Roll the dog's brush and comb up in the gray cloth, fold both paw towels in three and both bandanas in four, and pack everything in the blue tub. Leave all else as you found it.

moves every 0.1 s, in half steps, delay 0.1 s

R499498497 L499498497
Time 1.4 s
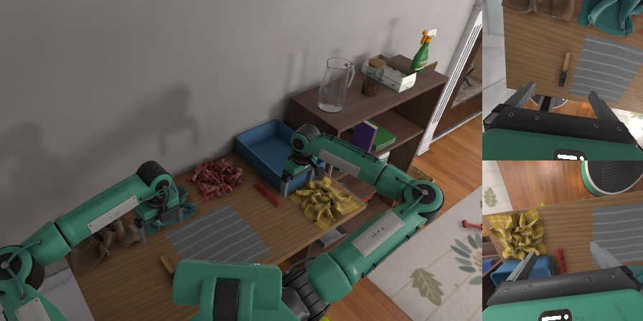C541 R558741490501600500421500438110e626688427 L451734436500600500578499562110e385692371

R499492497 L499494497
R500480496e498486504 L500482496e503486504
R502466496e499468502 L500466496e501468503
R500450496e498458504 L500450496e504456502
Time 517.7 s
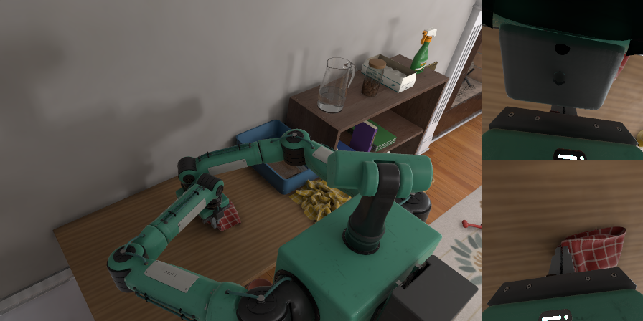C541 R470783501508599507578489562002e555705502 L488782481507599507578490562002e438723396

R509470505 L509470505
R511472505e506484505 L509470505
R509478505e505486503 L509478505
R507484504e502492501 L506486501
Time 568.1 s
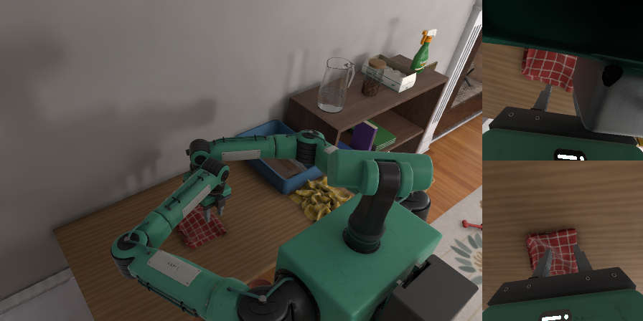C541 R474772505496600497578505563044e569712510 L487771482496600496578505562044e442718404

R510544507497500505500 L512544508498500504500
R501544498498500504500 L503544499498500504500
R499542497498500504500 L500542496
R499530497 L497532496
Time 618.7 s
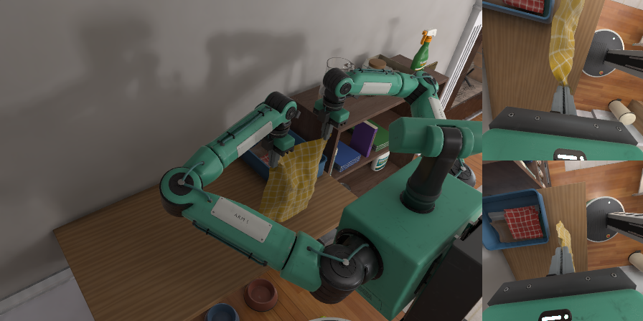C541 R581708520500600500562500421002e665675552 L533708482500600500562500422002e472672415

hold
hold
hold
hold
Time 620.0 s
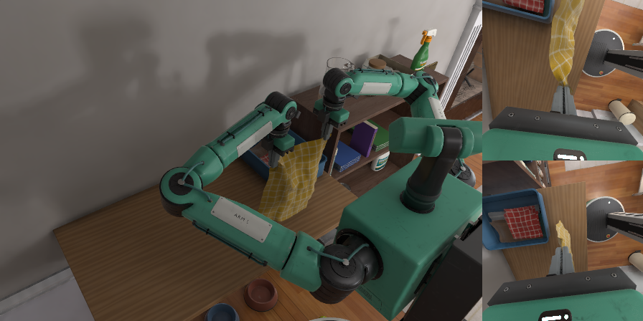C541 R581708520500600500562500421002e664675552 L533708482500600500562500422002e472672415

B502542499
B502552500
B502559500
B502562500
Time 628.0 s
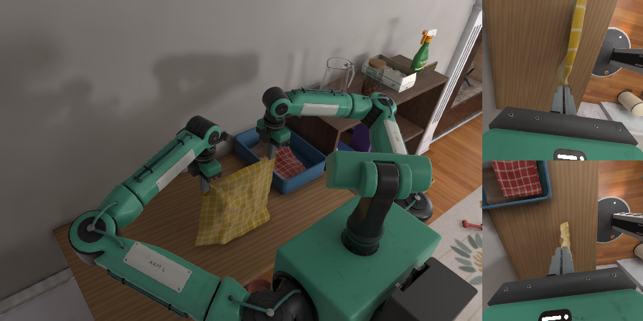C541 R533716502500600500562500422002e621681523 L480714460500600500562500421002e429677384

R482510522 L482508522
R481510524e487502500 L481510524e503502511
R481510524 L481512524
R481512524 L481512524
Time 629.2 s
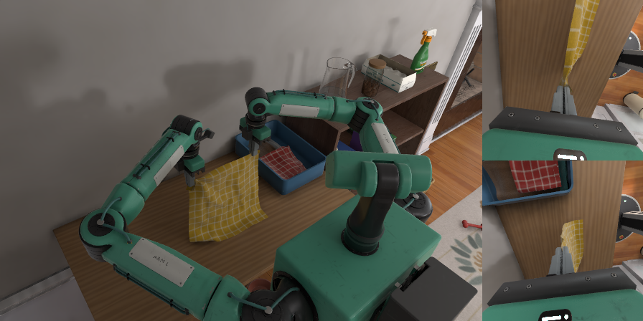C541 R520727518500600500562500422002e612686523 L467725476500600500562500421002e431683391

R482530522 L483530525
R482530522e479508498 L485532521e507512517
R487524516 L486524515
R493514510 L491514509
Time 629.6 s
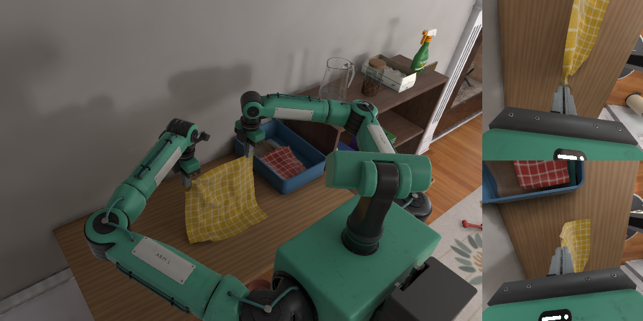C541 R516734523500600500562500422002e609688523 L463732481500600500562500421002e432686394

hold
hold
hold
hold
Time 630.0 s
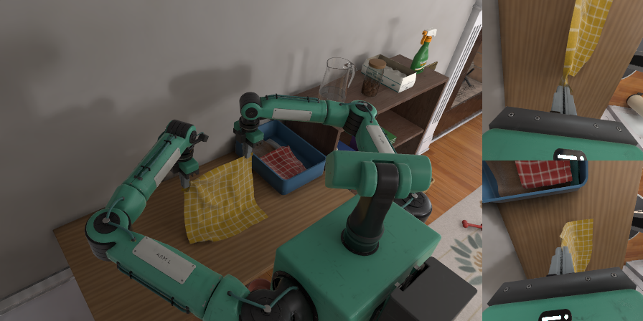C541 R516736524499600500562500422002e608689523 L463733482500600500562500421002e433687394

hold
hold
L501498498
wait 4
R496490503 L496490503
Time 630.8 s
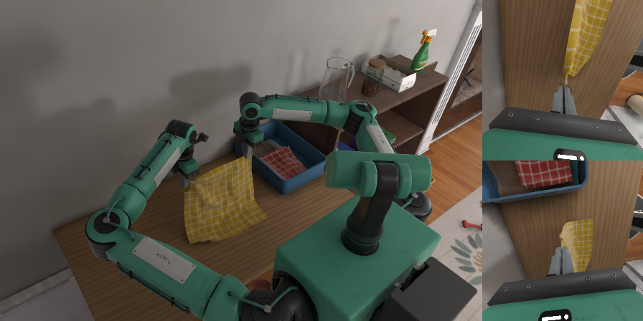C541 R516736524499600500562500422002e608689523 L463733482500600500562500421002e433687394

R492478507 L494478508
R486464513 L488464514
R485454517501500498500 L485454517
R485448517 L484450519500498500500
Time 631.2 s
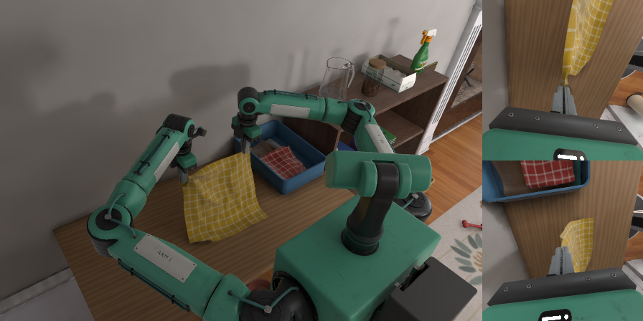C541 R513731527500600500562500422002e606687523 L461728485500600500562500421002e434685396

R486450515 L487450516
R489452512 L489452512
R493452510 L490452511
R494452508 L494452508e515472514
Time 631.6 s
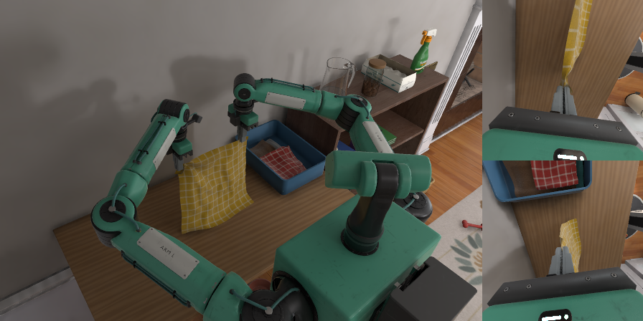C541 R510722530500600500562500422002e601683522 L458719488500600500562500422002e436681399

R494452508 L495452506
R495454504 L495454506
R496458503e481474493 L495458504
R499466502 L497468501
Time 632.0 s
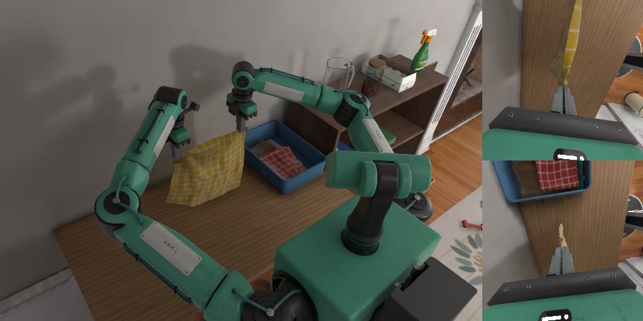C541 R509711532500600500562500422002e599678520 L456709490500600500562500422002e438675401

R500478500500502500500 L499478497
R501488498 L502488496
hold
hold
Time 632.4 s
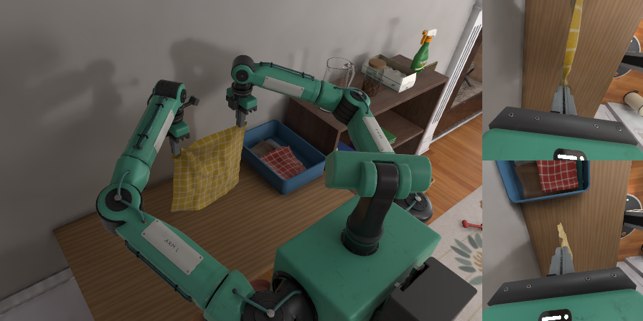C541 R509707532500600500562500421002e598675520 L456705491500600500562500422002e440673401

hold
L499498497
R500498496
hold
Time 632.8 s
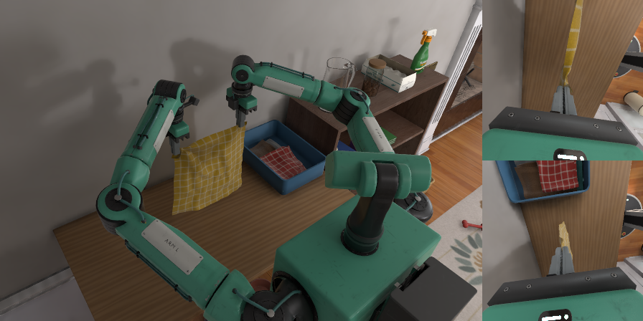C541 R509707533500600500562500421002e598675520 L456705491500600500562500422002e440673401

hold
R502498496
hold
hold
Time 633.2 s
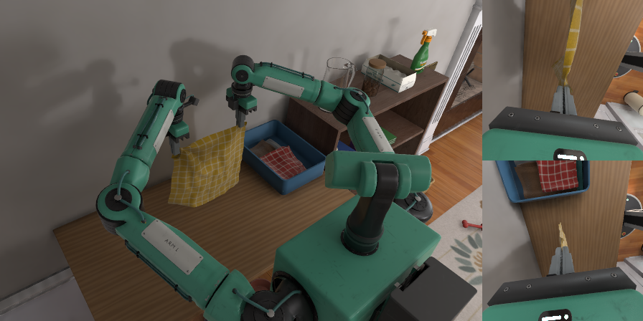C541 R509707532500600500562500421002e598675520 L456705491500600500562500422002e440673401

hold
hold
hold
hold
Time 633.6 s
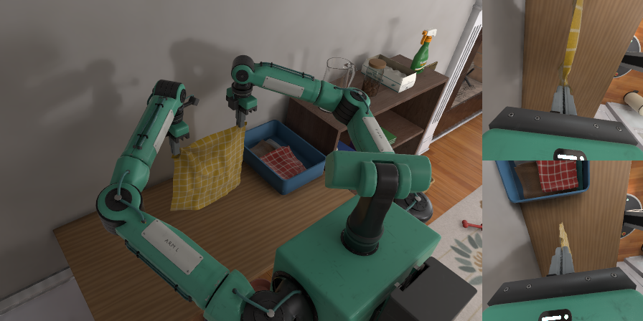C541 R509707532500600500562500421002e598675520 L456705491500600500562500422002e440673401

hold
hold
hold
hold
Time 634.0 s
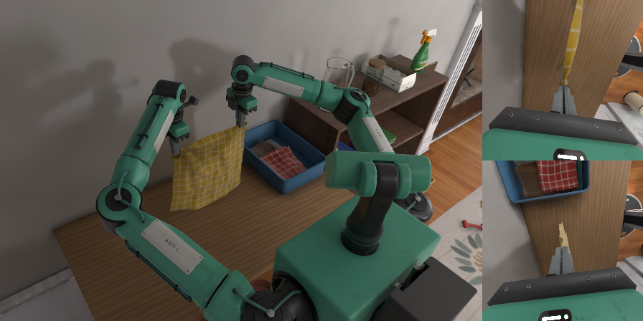C541 R509707532500600500562500421002e598675520 L456705491500600500562500422002e440673401

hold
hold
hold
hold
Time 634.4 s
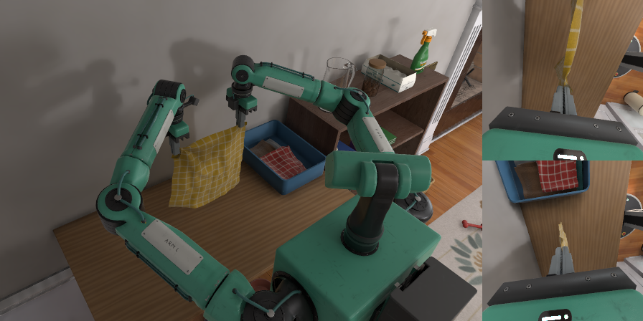C541 R509707532500600500562500421002e598675520 L456705491500600500562500422002e440673401

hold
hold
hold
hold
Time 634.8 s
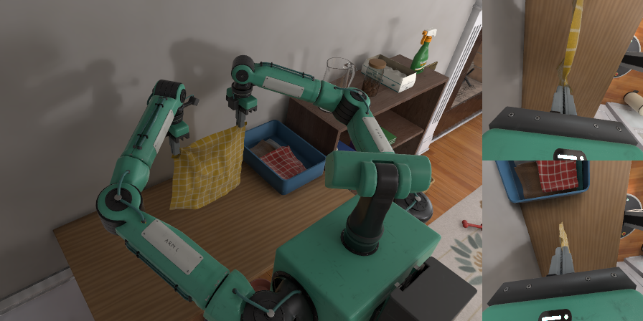C541 R509707532500600500562500421002e598675520 L456705491500600500562500422002e440673401

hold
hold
R503502495 L503502495
R506506492 L506506492
R511510488 L509512487
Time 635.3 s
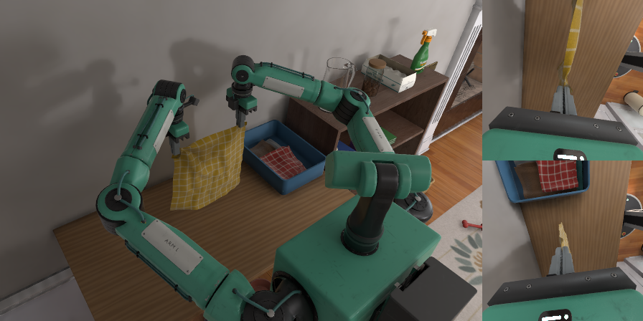C541 R509707532500600500562500421002e598675520 L456705491500600500562500422002e439673401

R513512484 L514514482
R514514482 L515514480
R514514482 L515512480
R515512480 L514512478
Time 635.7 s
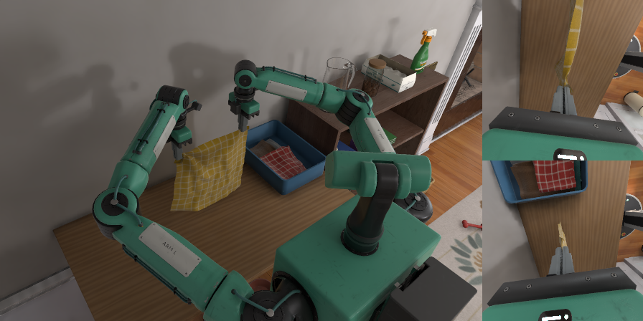C541 R511710530500600500562500421002e601677521 L458708488500600500562500422002e438675399

R517510480 L515512479498502499500
R518510478 L516512477
R518510478 L516510477e494500490
R516508477 L515508474e491502486
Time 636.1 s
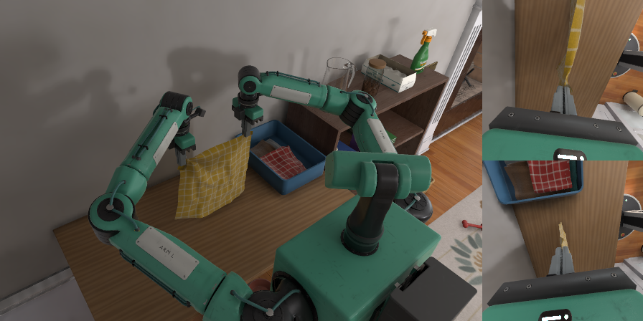C541 R514713526500600500562500421002e604679521 L461711484500600499562499421002e436677397

R517506475 L518506473e492504489
R518508473 L518508473500500500500
R520508474 L518508473
R521508473 L520508474
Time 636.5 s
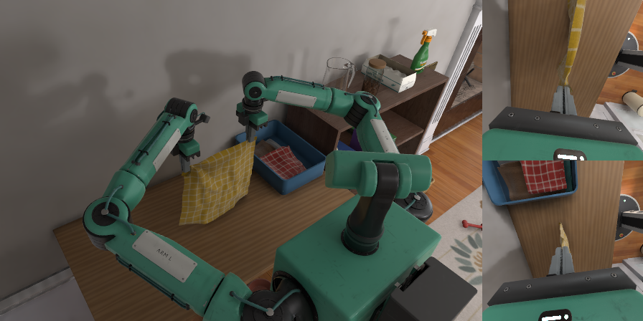C541 R518715521500600500562500421002e608680522 L465713479500600500562500421002e434677393

R521508473 L521506473
R521508473 L520506470
R521508473 L520508470
R522510471e513502500 L522510471
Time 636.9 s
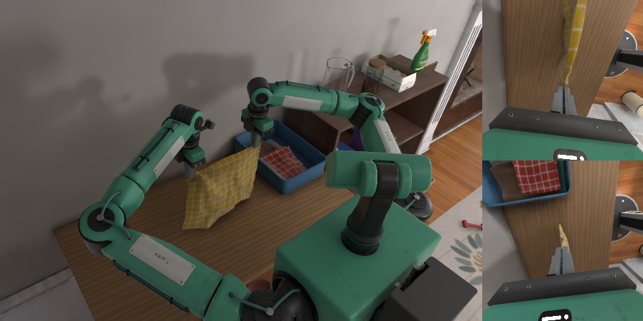C541 R522717516500600500562500421002e612681523 L469715474500600500562500421002e432678390

R522510471e513502500 L522512471
R522512471e515506501 L522514471
R522516471e515508501 L520516470
R522518471 L520518470
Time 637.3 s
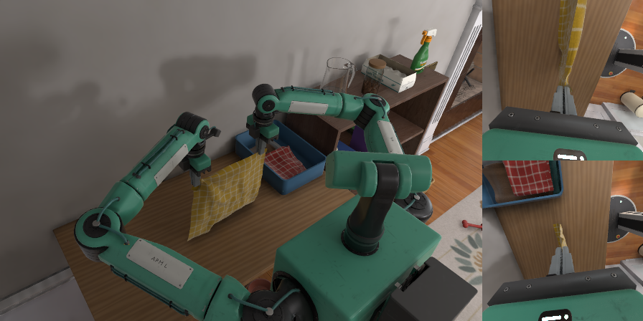C541 R527720510500600500562500421002e616682523 L474718468500600500562500421002e430679388

R521518473 L519518472
R521520473 L521520473
R521524473 L521524473
R521526473 L521526473
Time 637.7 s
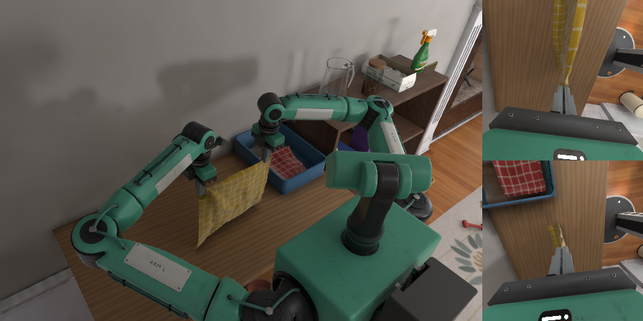C541 R531724505500600500562500421002e620684523 L478722463500600500562500421002e429682385

R521528473 L519528472e494512490
R520532474 L519532472e494512490
R517532475 L518532473e496512494
R513526480 L515524479
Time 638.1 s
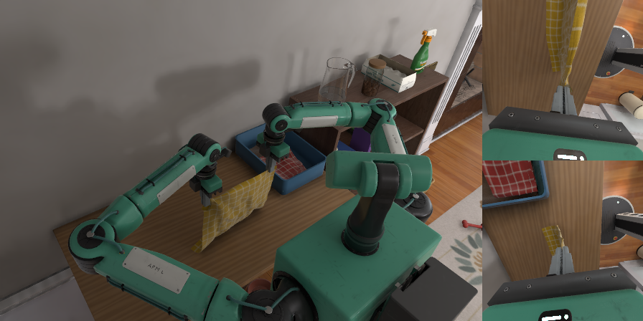C541 R535731500500600500562500421002e624687523 L482729457500600500562500421002e427684383

R509516487 L509516487
R505506494
L502502496
hold
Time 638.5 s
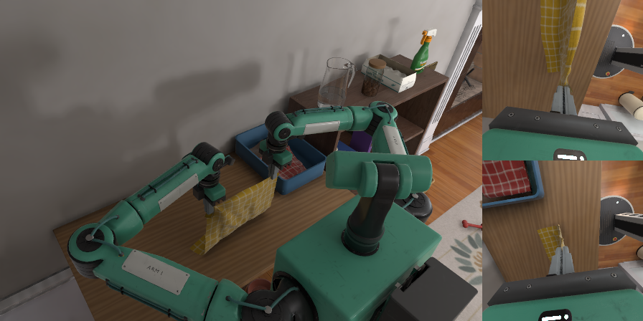C541 R537735497500600500562500421002e625689523 L484733455500600500562500421002e427686382

hold
hold
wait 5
R502498496 L502498496
R505502494500498500500 L505502491
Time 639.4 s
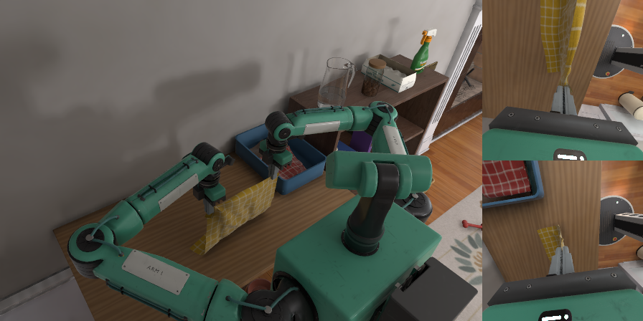C541 R537735497500600500562500421002e625689523 L484733455500600500562500421002e427686382

R507508490 L510508485500498500500
R513516484500496500500 L517518480500496500500
R517520480500496500500 L523524473500496500500
R520522479500494500500 L526526471500494500500
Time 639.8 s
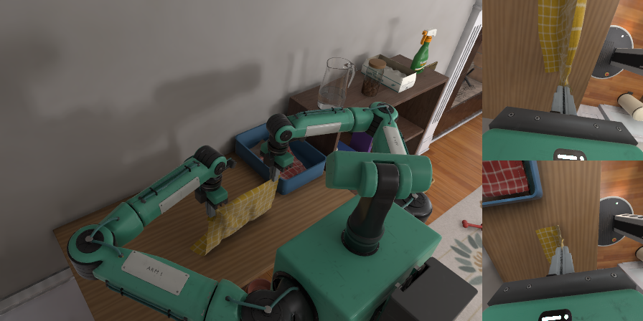C541 R539737495500600500563500422002e626690523 L486735452500600500563500422002e427687382

R519522481500494500500 L526526471500494500500
R517524480500494500500 L526528471500494500500
R517524480500496500500 L524528470
R517524480500496500500 L527526469500496500500
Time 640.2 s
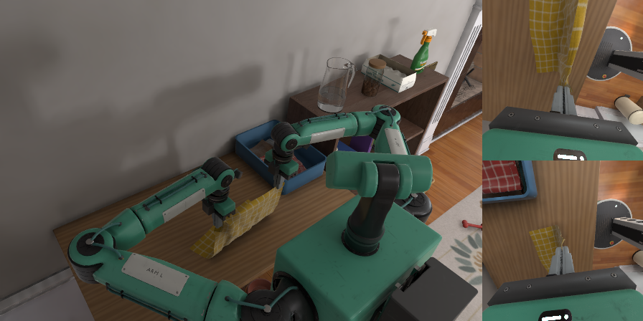C541 R543742491500600500566500425002e629693523 L492741447500600500566500425002e426690381

R519524481500494500500 L528526467501494498500
R520524479500494500500e513506497 L531528466501494498500
R520524479500494500500 L531528466500494500500
R516524481500494500500 L527528469500494500500
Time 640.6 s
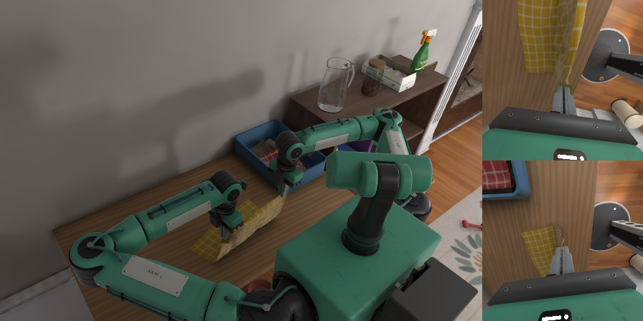C541 R547748487500600500569500428002e632695523 L498747441500600500569500428002e426694381

R514526485500494500500 L521528477498494499500
R506528492497496496500 L512530486496496498500
R498530499494496495500 L503532495494496495500e499516497
R490530506493496492500 L497532501493496492500
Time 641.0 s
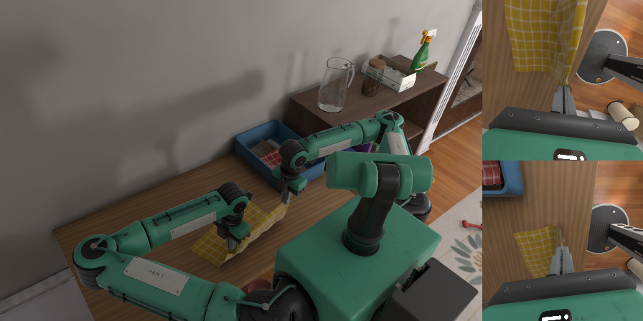C541 R549753485501600499572499431002e633698522 L502753436501600499572499430002e427698383

R487528511493496492500 L493528505491496491500
R484524514491498491500 L489524508491498491500
R479518519491498491500 L484518514491498491500
R475514523491498491500 L478514520491498491500
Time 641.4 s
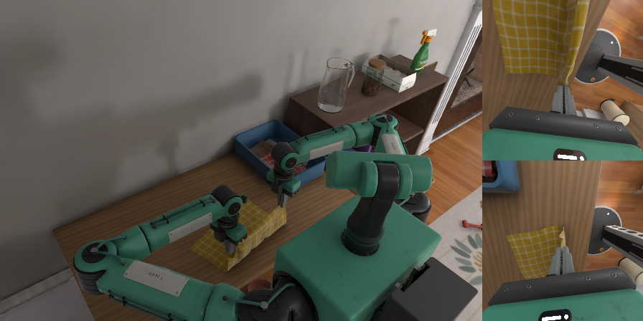C541 R547760487507599493573490433002e629701523 L501760437507599493573490433002e426702381

R470512527491500491500 L474512525492500489500
R469512529492500489500 L469512529492500489500
R467512528494500490500 L467514530493498492500
R471514526493500492500 L470516527491498491500
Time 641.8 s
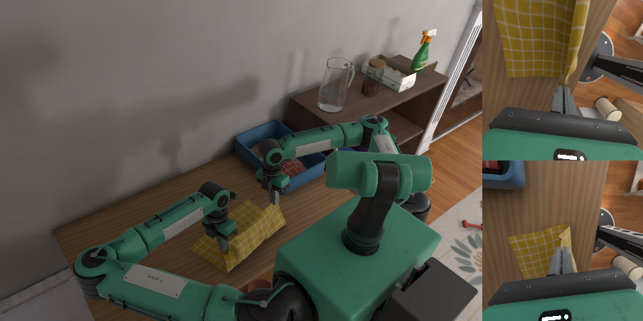C541 R540763493515598486573480434002e622703523 L495763443515598487572480434002e426705380

R475516523491500491500 L475518523491500491500
R476520521491498491500 L476520521491500491500
R476524521491498491500e452508498 L476522521491500491500
R476526521492500489500 L477524522491500491500
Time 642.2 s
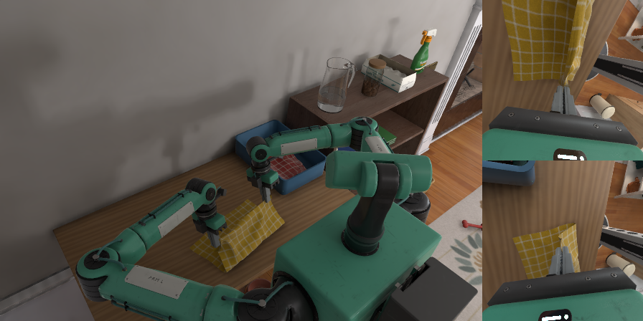C541 R534767498522596480571471436002e614705523 L489767448522596480571471436002e427708381

R477526519491500491500 L478524520491500491500
R484520514495500493500 L484518514495500493500
R491512509496500495500 L491512509497500496500
L496504503498500499500
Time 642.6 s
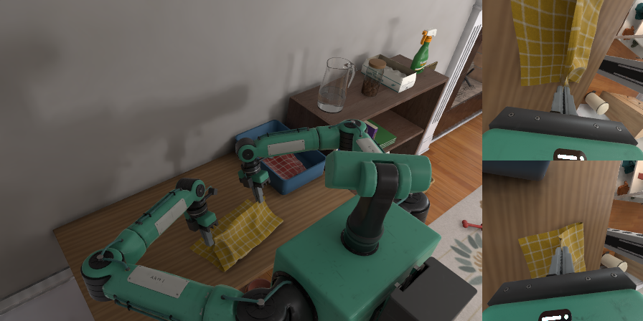C541 R530773503528592475569462438002e606707522 L484772453528592474569462438002e428712383

R501500498
hold
hold
hold
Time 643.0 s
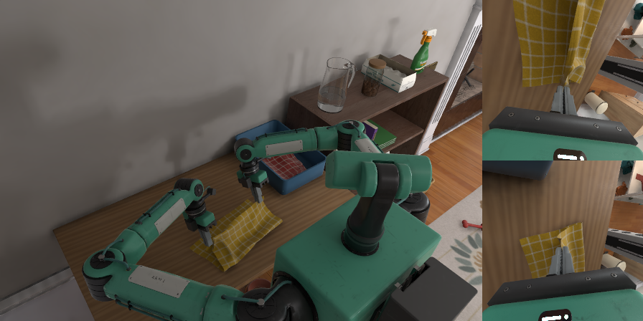C541 R529773503529592474569461439002e605708522 L484773453529592474569461438002e429712384

hold
R501498498
hold
R497500501 L497500501499500497500
R492504507497502496500 L492504507497500496500
R485512512495502493500 L486510515496500495500e508504515
R479518519493500492500 L478516520495502493500e511506522
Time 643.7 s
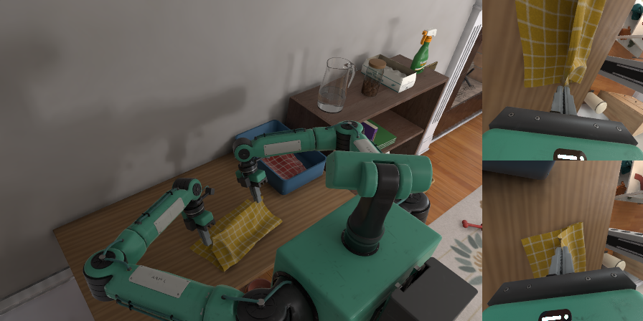C541 R528774504530591472567459439002e603708522 L482774454530591473568459439002e429713384

R476520521493500492500 L475518523491502491500
R477518522493502492500 L476520521491500491500
R479518519494502490500 L478518520493500492500
R483518516494502490500 L480516517493502492500
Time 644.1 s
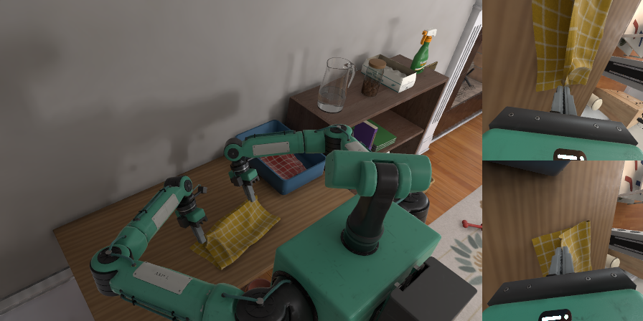C541 R523779509536587467564451441002e595711520 L477778459536587467564451441002e431715388

R484518514493500492500 L483516516493502492500
R484518514494500495500 L484518514494500495500
R486518513494500495500 L484518514494500495500
R487516511495500493500 L486516513494502495500
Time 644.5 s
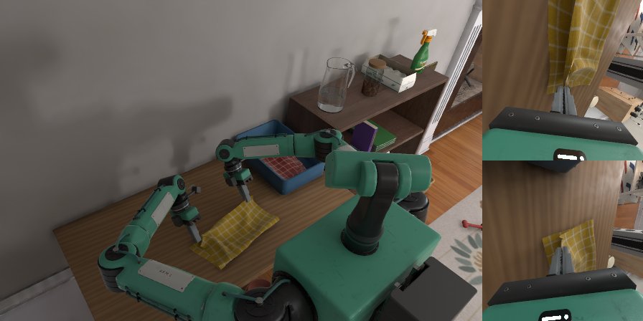C541 R519783513541583462561445443002e586714517 L473782463541583463561445443002e434718393

R488516510496500494500 L488514510494502495500
R489514508496500495500 L491514509496500495500
R493512505496502495500 L492512507496500495500
R496506503 L495508504
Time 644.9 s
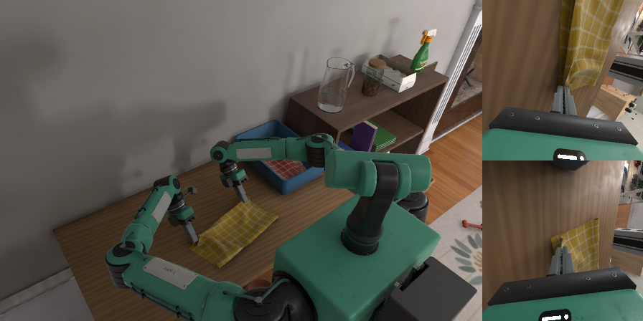C541 R516787515544580459558440445002e579717513 L470785465544580459558440445002e438720397

R500502500 L499504502
R501500498500500500500 L501500498500500500500
hold
hold
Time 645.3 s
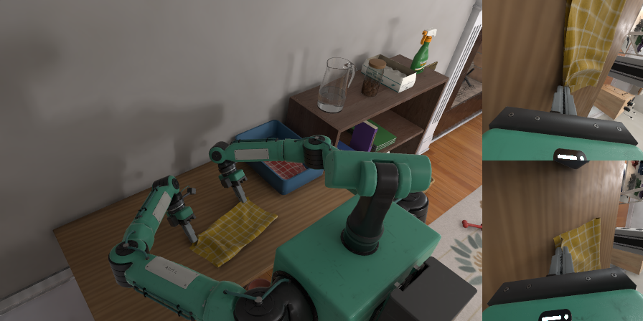C541 R516788515545579458557439445002e577718512 L470786466545579458557439446002e439721398

R504498497500500500512 L501498498500500500512
hold
hold
R501498498
